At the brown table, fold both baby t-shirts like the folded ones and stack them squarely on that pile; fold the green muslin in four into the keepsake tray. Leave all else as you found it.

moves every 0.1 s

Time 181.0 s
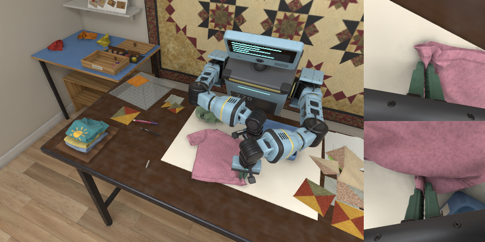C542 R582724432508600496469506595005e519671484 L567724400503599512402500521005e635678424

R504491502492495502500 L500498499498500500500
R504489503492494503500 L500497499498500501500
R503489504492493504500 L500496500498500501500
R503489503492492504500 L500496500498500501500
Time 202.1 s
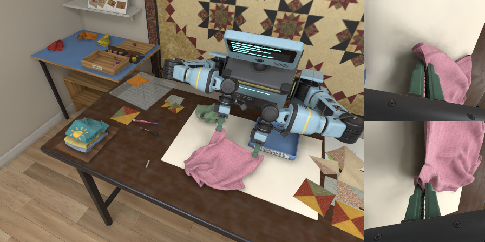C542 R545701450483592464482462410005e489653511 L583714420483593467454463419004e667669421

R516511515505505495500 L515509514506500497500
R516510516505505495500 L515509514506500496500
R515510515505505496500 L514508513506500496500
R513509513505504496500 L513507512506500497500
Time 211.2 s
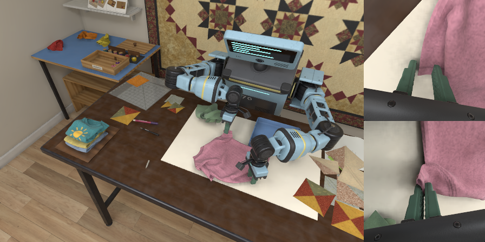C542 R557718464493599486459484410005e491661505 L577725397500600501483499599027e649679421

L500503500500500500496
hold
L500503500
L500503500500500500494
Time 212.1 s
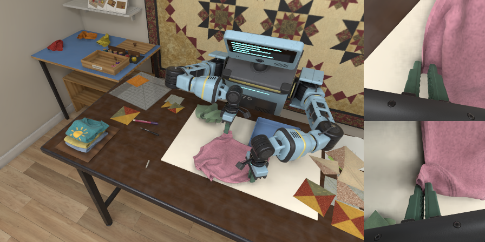C542 R557718464493599486459484410005e491661505 L577725397500600501483499599013e649679421

L500503500500500499494
L500503501500500499494
L500503501499500500495
hold
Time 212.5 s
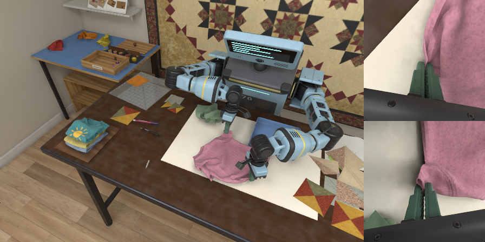C542 R557718464493599486459484410005e491661505 L577725397500600501483499599003e649679421

hold
hold
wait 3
L502501499
R500501499501500499500 L503498496501502500500
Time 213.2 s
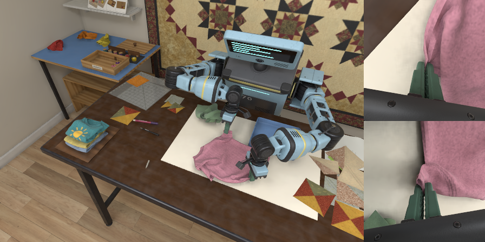C542 R557718464493599486459485410005e491661505 L577725397500600501484499599003e649679421

R500501499502500499500 L503495494500504500500
R499501499 L502493494500505500500
R499501500501500499500 L502492493500506500500
R500502500501500499500 L501493493500507500500
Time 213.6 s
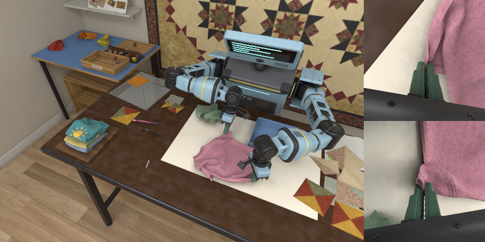C542 R556719464495599488458487410005e491662505 L578722394500600501492499600003e649678421

L498493493500508500500
R500502499501500500500 L496494492500510500500
L494494491500513500500
R499501500 L493495490500515500500
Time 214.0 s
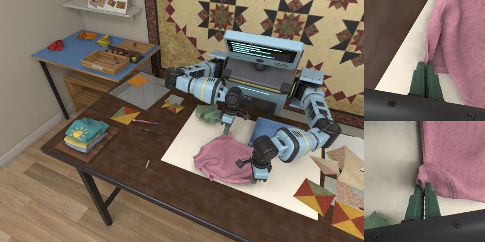C542 R556719463495599489458488410005e491663505 L577719390500600501509499600003e646676421

R499501500 L492496490500516500500
R500502500 L492497490499516500500
L493499490499513500500
R500501499 L494500491500510501500
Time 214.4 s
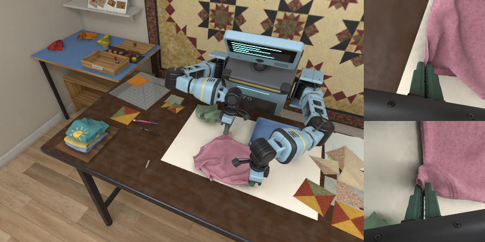C542 R556720463495599489458488410005e491663505 L574718386501600501530499595003e640675423

R500501499 L496500493500509501500
R500501500 L497501494500507500500
R500501500 L498502494500505500500
L498502495500504500500
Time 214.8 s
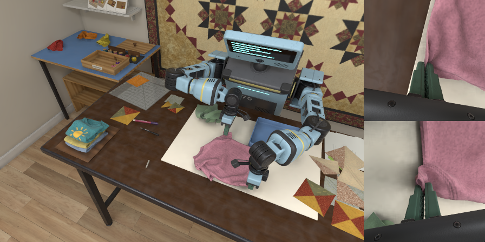C542 R556720463495599489458488410005e491663504 L572718383500600501540499592003e636675424

R500501500 L498502496500504500500
R500501500 L499502497
hold
L500501500
hold
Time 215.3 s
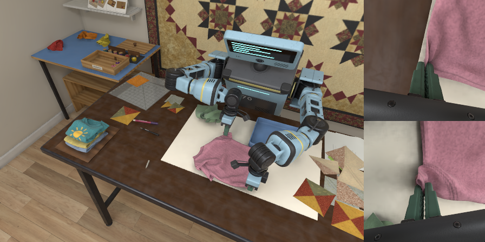C542 R556721463495599489458488410005e491663504 L572719382500600501542499591003e635675425

hold
R500502500
R500504500499500500500
R500505501
R500505501499500500500
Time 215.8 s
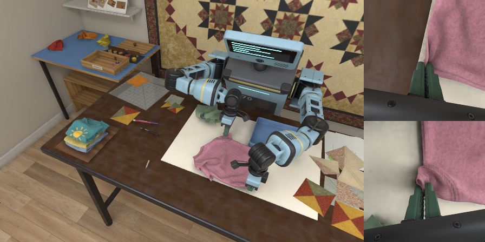C542 R556722463495599488458487410005e491664504 L572719382500600501542499591003e635675425

R500504501
R500502501500500500504
hold
R501501500500500500511
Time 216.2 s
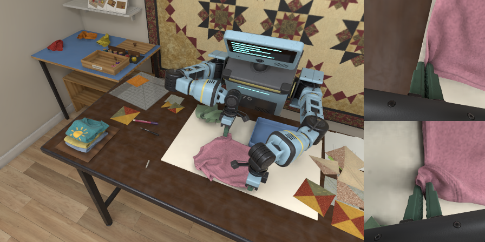C542 R556723464495599488458487410007e490665505 L572719382500600501542499591003e635675425

R501501500501500500500
R500500501501500499507
R500500501502500499500
R500499501
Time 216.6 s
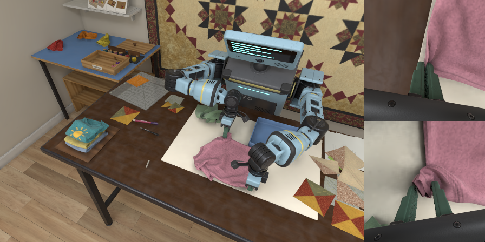C542 R556723464496599490458489410025e490665504 L572719382500600501542499591003e635675425

R501497501502500499500
R501493502
R501488503502500499500
R502483503502500499503
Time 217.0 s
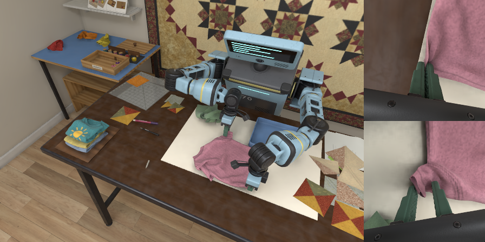C542 R557720465497600492458492410025e490664505 L572719382500600501542499591003e635675425

R501481501
R498480496501498500500 L500500499500501501500
R492478485500493501500 L500501499502501503500
R487477474499489502500e504491499 L500501499503500506500
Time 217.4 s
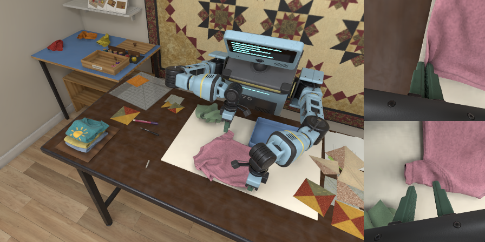C542 R556711462497600493462493408028e491660505 L572719382498600502543499590003e635675424

R483480466499486502500e506491497 L500502499503500507500
R482486462499485502500 L500502500504500507500
R482492461498484503500 L500502500504500507500
R483498462498484504500 L500501499503500506500
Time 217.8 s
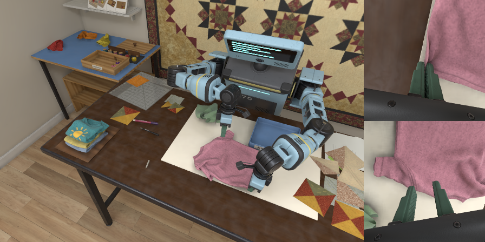C542 R548704446496599490484490402028e494659503 L572720382487599507543499590003e640677423

R484500461498484504500 L500500500503500506500
R484500460498483504500 L499501499503500506500
R485499461499484505500 L499501499503500506500
R486499462499485505500 L500500500503500505500
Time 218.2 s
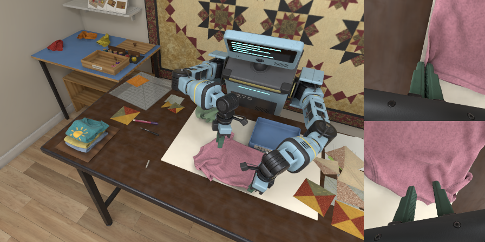C542 R541704428492599487510488401028e501660497 L572720382478597511543499590003e643679422

R488500466499486504500 L501501500502500504500
R489501470499487503500 L500501499502500503500
R490502474499489503500 L499501500501500503500
R491503477499491503500 L499500500501500502500
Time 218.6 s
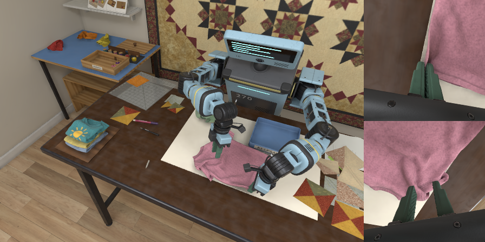C542 R536704414490598485530488405028e508662491 L572721381473595514543499590003e645681421

R492504480499492503500 L500500500501500502500
R493506482499493502500 L500500500501500502500
R494507483499494502500
R495508485500494502500 L500501499501500501500
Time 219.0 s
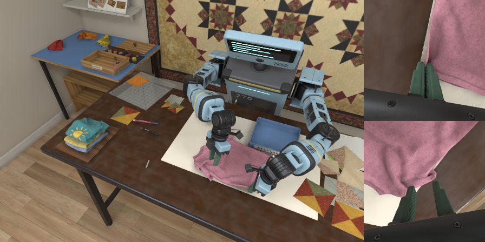C542 R534707406488598482540489409028e514663487 L572721381471595515543499590003e646682421

R495508488500495502500
R496508490500496501500 L500501500500500501500
R496507491500497501500 L499500500500500501500
R498507492500497501500 L500500500
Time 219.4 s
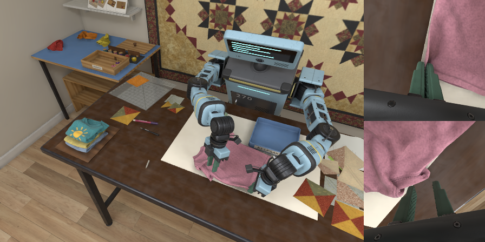C542 R532710401488598482547490412028e519666485 L572721381469594515542499591003e647682421

R499504496
hold
hold
R500500500
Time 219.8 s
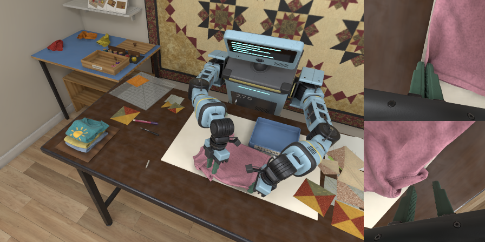C542 R531711400487598482548490413028e520666484 L572721381469594515542499591003e647682421

R500501499
R500503498500499501500
R500506497501497502497
R500509497502496502500
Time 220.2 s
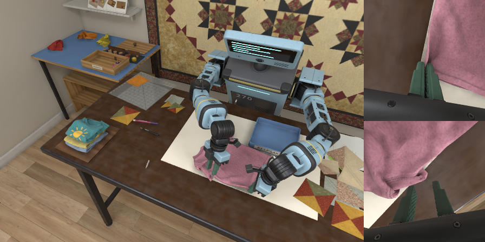C542 R531713399486598483551492414025e521667484 L572721381469594515542499591003e647682421

R499511497502496502500
R499512497502497502500
R499513497501498502500
R500513498501498501500
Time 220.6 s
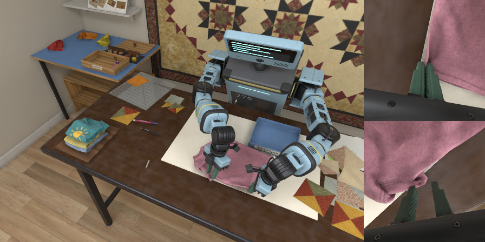C542 R531719398484597484555495416025e524670482 L572721381469594515542499591003e647682421

R500513499
R500512500501500501500
R499512501
R499510501
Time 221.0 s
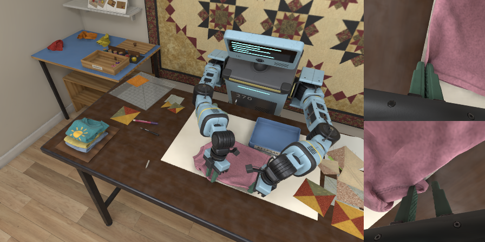C542 R531724398483598486555497416025e525673482 L572721381469594515542499591003e647682421

R499508501
hold
R499503500
hold
